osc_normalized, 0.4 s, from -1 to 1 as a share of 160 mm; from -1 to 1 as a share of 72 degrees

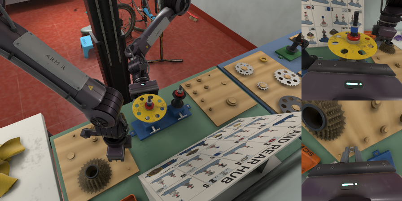R 490 -192 34, 0 0 -100, -88 47 0, 16. L 422 -39 99, 94 -25 -21, -26 -97 0, 24. Base. Camera 746 -216 653, -53 30 -80, 49 87 0

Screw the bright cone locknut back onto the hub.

[-0.005, 0.001, 0.108, 0.001, 0.002, 0.056, 1.00, 0.000, 0.000, 0.000, 0.000, 0.000, 0.000, 1.00, 0.000, 0.000, 0.000]
